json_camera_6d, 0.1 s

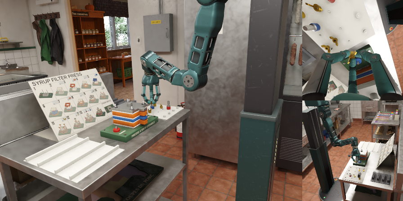R 2 3 1258, 4 96 26, -5 26 -96, 12, tips 0 -16 153, 12 7 153, -11 7 152. Base. Camera 435, -4 -96 -27
{"arm": {"position": [0.002, 0.003, 1.258], "rotation": [0.998, -0.030, -0.055, -0.045, 0.265, -0.963], "gripper": 0.012, "thumb": [0.000, -0.016, 0.153], "index": [0.012, 0.007, 0.153], "middle": [-0.011, 0.007, 0.152]}, "base": [0.000, 0.000, 0.000]}

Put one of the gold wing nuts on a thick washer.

{"arm": {"position": [-0.044, -0.020, 1.209], "rotation": [0.973, -0.091, 0.212, 0.228, 0.232, -0.946], "gripper": 0.000, "thumb": [0.000, -0.007, 0.148], "index": [0.001, -0.001, 0.147], "middle": [-0.003, 0.001, 0.147]}, "base": [0.000, 0.000, 0.000]}
